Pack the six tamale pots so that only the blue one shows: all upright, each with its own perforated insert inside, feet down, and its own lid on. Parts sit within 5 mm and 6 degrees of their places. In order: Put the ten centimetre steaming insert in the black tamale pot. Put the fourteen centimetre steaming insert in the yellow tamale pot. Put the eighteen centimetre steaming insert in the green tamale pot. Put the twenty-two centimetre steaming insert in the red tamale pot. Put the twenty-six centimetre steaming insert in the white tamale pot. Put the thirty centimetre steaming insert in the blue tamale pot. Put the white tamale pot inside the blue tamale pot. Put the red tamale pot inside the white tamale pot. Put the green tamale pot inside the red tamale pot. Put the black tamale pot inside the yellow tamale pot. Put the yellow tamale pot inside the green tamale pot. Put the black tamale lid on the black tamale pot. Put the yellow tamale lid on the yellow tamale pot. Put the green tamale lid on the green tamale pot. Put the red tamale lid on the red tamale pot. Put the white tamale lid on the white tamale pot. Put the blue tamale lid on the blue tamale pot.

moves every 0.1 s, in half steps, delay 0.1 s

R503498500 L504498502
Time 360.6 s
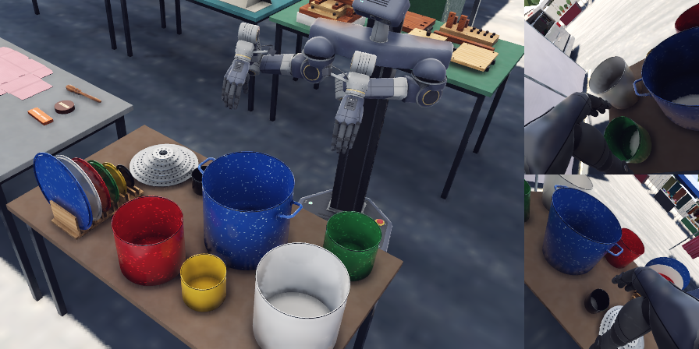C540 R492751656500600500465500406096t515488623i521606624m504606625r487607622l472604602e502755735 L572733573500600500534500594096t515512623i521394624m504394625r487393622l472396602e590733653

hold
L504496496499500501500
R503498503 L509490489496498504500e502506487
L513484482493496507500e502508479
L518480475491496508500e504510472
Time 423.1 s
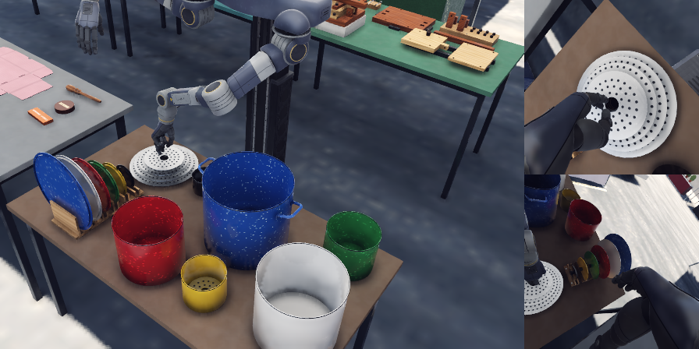C540 R362710675501599514496514401096t515488623i521606624m504606625r487607622l472604602e391686758 L426813653536586464572450452028t523424600i523381618m504381623r490462559l479463554e477722609

hold
hold
hold
hold
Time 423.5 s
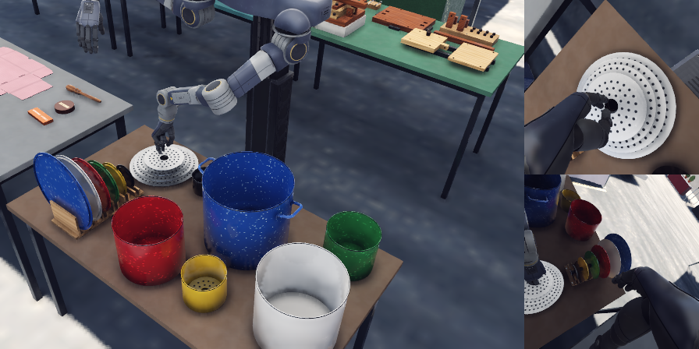C540 R363710676500599514496514401096t515488623i521606624m504606625r487607622l472604602e392686758 L426812654536586464572450452028t523424600i523381618m504381623r490462559l479463554e477723609

hold
L510512496
L516524493
L513526493
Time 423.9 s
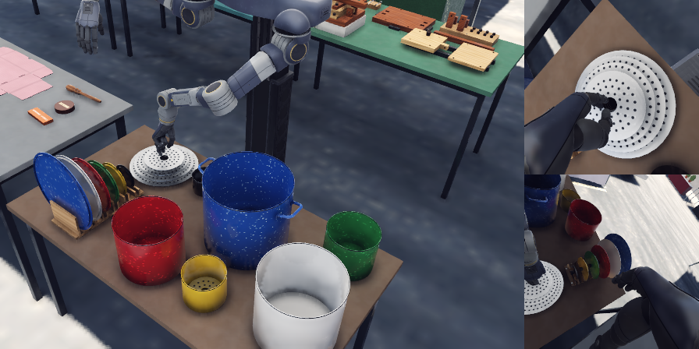C540 R362710676501599514496514401096t515488623i521606624m504606625r487607622l472604602e391686758 L427814653536586464572450452028t523424600i523381618m504381623r490462559l479463554e477723609

L509522495
L504522496
L503522497
L503512500
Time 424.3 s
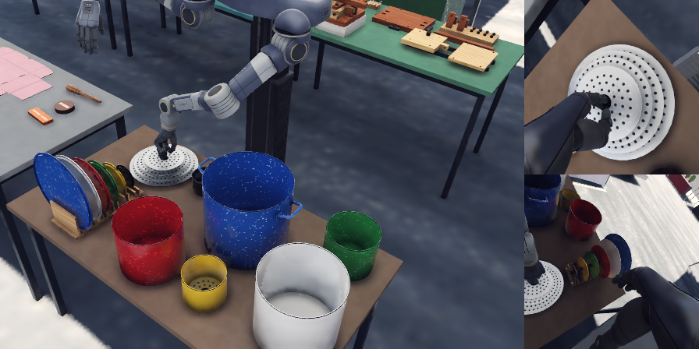C540 R363710676500599514496514401096t515488623i521606624m504606625r487607622l472604602e391686758 L428820652536586464572450452028t523424600i523381618m504381623r490462559l479463554e479726609

hold
Lm499500500
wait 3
Li502492495m500511502
Li502493495m500514503
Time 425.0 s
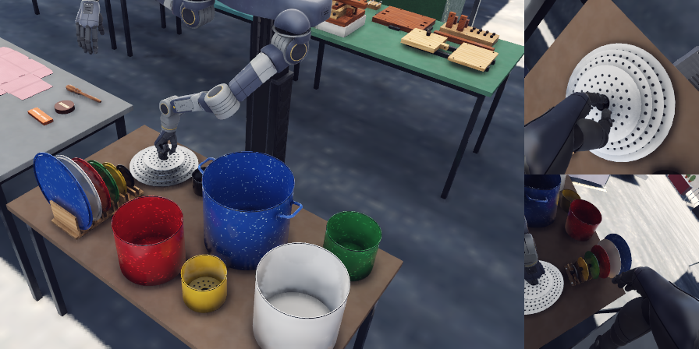C540 R363710676501599514496514401096t515488623i521606624m504606625r487607622l472604602e391686758 L428821652536586464572450452028t523424600i523381618m504382623r490462559l479463554e479727610

Li502494495m500514503
Li502494495m499514502
Li503489492m498512501
Li505489492m496510501
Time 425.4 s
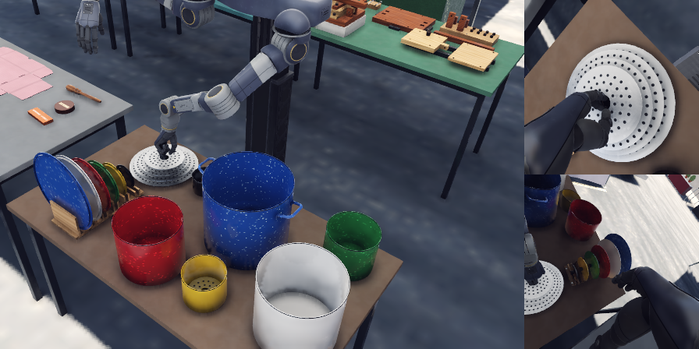C540 R363710676501599514496514401096t515488623i521606624m504606625r487607622l472604602e391686758 L428821652536586464572450452025t523424600i523377614m506393626r490462559l479463554e479727610

Li507489492m495506501
Li508490491m494500500
Li510490491m493496500
Li511490491m493496500
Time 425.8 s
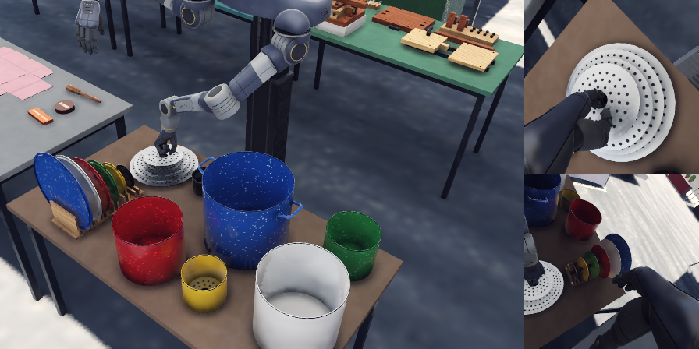C540 R363710676501599514496514401096t515488623i521606624m504606625r487607622l472604602e391686758 L428821652536586464572450452029t523424600i523370610m504391625r490462559l479463554e479727610

Li511490491m493497500
Li511491490m494504501
Li511494493m494513503
Li510497496m494515504
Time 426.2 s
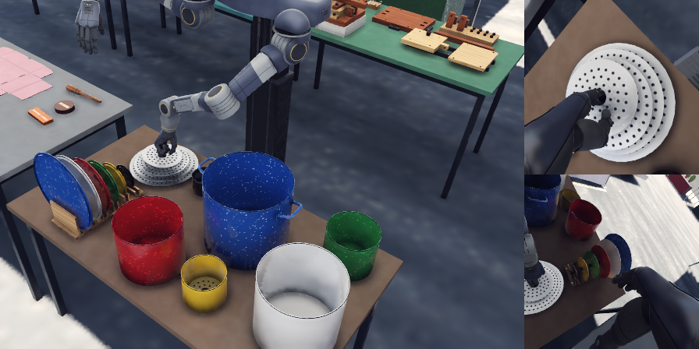C540 R363710676501599514496514401096t515488623i521606624m504606625r487607622l472604602e391686758 L428821652536586464572450452037t523424600i525364605m504382623r490462559l479463554e479727610

hold
Li510497496
Li510496496
Li510496496
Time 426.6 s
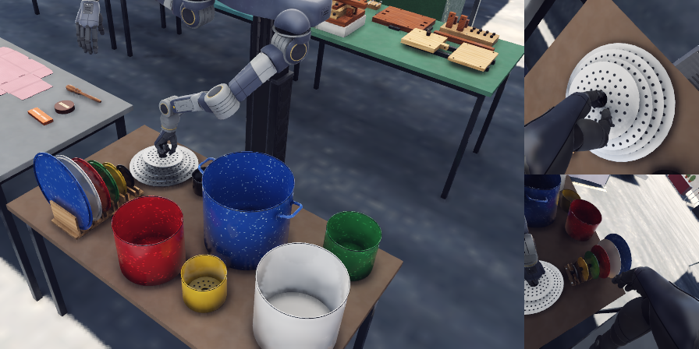C540 R363710676501599514496514401096t515488623i521606624m504606625r487607622l472604602e391686758 L428821652536586464572450452031t523424600i525368609m504388625r490462559l479463554e479727610

Li510496496
Li510496496
L501496501
L501480501i509496496
